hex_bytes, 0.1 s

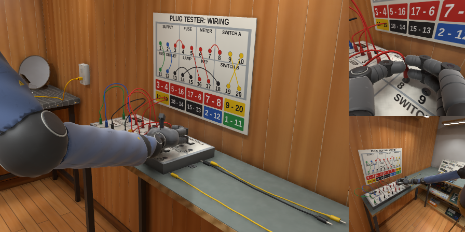R 2 464 1287, 27 16 95, 96 2 -28, 0, tips 0 -14 159, 15 5 160, -15 12 161. Base. Camera 546, 0 30 95, 100 -1 0

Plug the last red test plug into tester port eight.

7FD805800800800800FFF800800800800800800800800800800800800
